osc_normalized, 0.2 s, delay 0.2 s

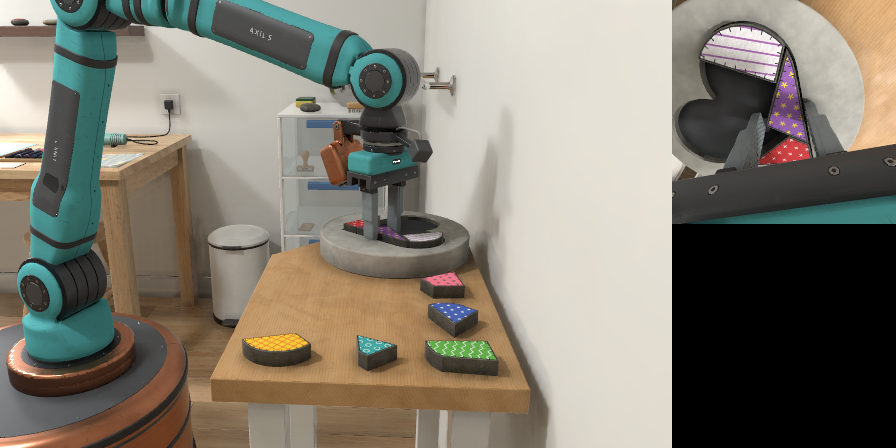R 703 -318 50, 0 0 -100, -73 -68 0, 44. Camera 601 -1197 329, 3 95 -30, 100 -4 0

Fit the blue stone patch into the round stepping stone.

[0.045, -0.260, 0.057, 0.230, 0.117, -0.446, 0.20]
